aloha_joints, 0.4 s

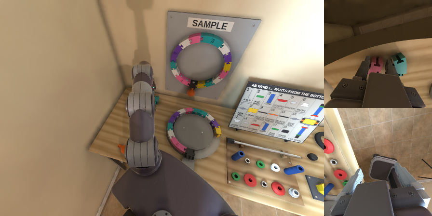R joints 55 12 22 135 1 11 8, 198 -382 836, 0 0 -100, -90 -43 0, 94. L joints 43 60 18 53 1 48 -43, 448 548 755, 1 0 -100, 1 -100 0, 46. Torso joints 629. Base. Head 40 54. Camera -2 48 1495, 45 38 -81, 64 -77 0
[0.751, 1.044, 0.315, 0.931, 0.010, 0.843, -0.748, 0.49, 0.960, 0.218, 0.383, 2.355, 0.023, 0.184, 0.147, 1.00, 0.629, 0.000, 0.000, 0.000, 0.698, 0.943]

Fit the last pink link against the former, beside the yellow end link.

[0.748, 1.044, 0.315, 0.931, 0.000, 0.843, -0.738, 0.11, 0.960, 0.218, 0.383, 2.355, 0.022, 0.184, 0.148, 1.00, 0.629, 0.000, 0.000, 0.000, 0.695, 0.942]
